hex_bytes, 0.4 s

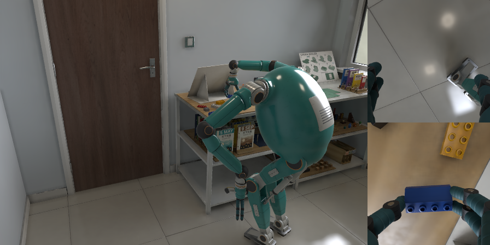R 364 645 2112, 1 100 0, -77 1 64, 57, tips 0 -38 145, 12 36 146, -12 37 147. L 302 1045 1307, 0 100 1, 11 -1 99, 126, tips 0 75 145, 12 -74 147, -12 -74 147. Base. Camera 1480, 0 38 93, 100 0 0

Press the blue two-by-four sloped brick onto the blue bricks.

47261271F7DB7FA2D4AA4800800800800800800800800800800800800800800800000800800800800800800800800800800800800
